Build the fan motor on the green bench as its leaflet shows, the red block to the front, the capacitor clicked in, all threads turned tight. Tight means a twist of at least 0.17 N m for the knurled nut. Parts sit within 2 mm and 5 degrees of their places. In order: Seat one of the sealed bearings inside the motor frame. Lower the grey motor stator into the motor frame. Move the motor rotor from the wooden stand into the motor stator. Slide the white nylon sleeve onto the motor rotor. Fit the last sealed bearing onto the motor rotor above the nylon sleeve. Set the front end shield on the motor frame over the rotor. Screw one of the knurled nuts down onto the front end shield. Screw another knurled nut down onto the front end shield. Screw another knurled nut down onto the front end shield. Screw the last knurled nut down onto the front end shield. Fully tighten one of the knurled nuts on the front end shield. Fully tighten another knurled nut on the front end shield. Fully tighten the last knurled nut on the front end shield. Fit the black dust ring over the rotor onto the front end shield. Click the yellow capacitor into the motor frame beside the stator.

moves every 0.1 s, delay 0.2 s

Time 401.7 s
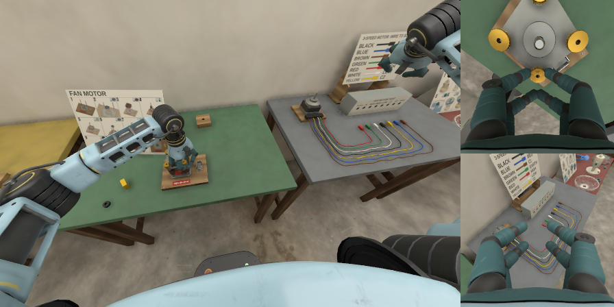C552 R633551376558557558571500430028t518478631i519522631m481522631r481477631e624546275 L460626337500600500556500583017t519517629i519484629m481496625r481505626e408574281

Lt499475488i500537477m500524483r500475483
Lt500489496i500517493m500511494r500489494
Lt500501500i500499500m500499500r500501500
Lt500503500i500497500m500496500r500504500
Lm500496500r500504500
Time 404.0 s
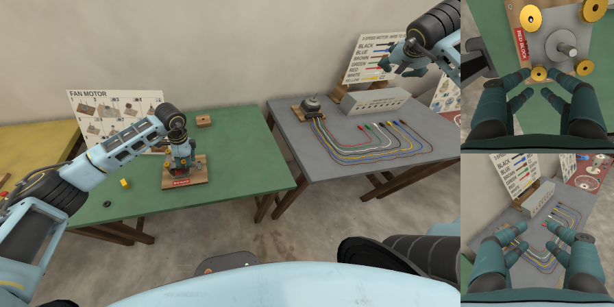C552 R633551377558557558571500430028t518478631i519522631m481522631r481477631e623546276 L461626340500600500497500600024t518523631i519483631m481487631r481513631e410576282

Lt500472485m500534472r500466472
Lt500471485i500543468m500534472r500466472
L499499498500504500500
L499499497500509500500
L499499496500514500500
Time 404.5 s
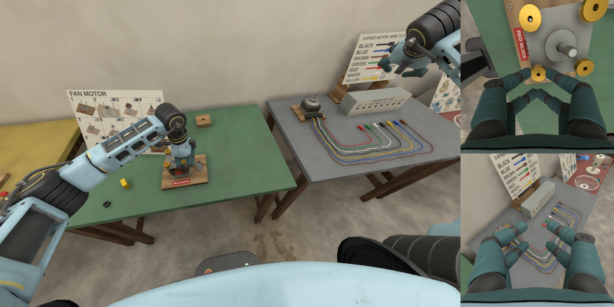C552 R633551377558557558571500430028t518478631i519522631m481522631r481477631e624546276 L461626340500600500497500600018t518518629i519485630m481495628r481504627e410576282

L499499496501519500500
L499499495501522500500
L499499495501522500500
L499499496500519500500
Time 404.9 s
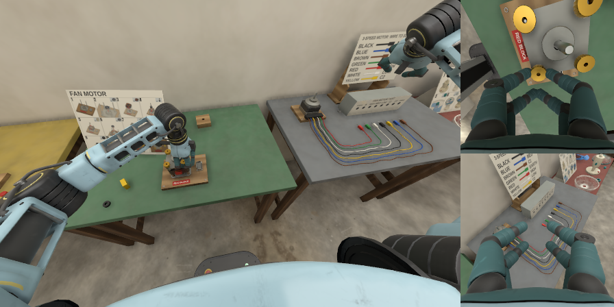C552 R633551377558557558571500430028t518478631i519522631m481522631r481477631e623546276 L461626339500600500509500600018t518518629i519485630m481495628r481504627e410576282

L499499496500515500500
L499499497500511500500
L500499499500496500500
hold
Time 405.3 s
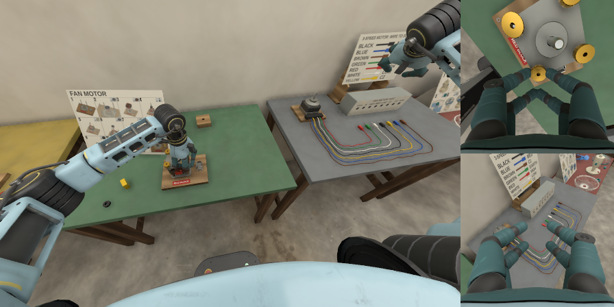C552 R633551377558557558571500430028t518478631i519522631m481522631r481477631e624546276 L461626338500600500529500596018t519519629i519485630m481495628r481504627e409575282

hold
hold
hold
L501499497501506500500
